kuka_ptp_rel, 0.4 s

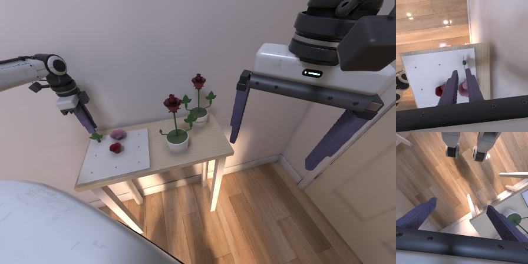R joints 114 13 -82 94 -66 100 -95, 372 0 300, 0 0 -100, 0 100 0, 128. L joints -31 94 22 72 97 -83 -62, 361 650 91, 0 -1 -100, 71 70 -1, 19. Torso joints 355. Base. Camera 143 38 520, 64 33 -69, 45 -89 0

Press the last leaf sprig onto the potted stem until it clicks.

R: PTP_REL {A1 0.01, A2 -0.06, A3 -0.01, A4 -0.05, A5 0.00, A6 0.01, A7 0.00}
L: PTP_REL {A1 -1.61, A2 1.14, A3 -0.66, A4 -2.38, A5 2.03, A6 1.54, A7 -2.09}
